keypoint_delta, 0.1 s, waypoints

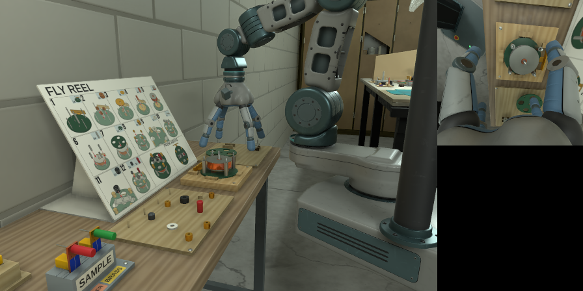R 42 210 904, 0 100 0, -50 0 86, 149, tips 0 -85 160, 98 0 156, 0 83 161, -98 0 156. Base. Camera 317, 0 25 97, 100 1 0

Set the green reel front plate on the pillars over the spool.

R500500500506500490494500510t500492497i495500501m500510496r505500501 B500500500
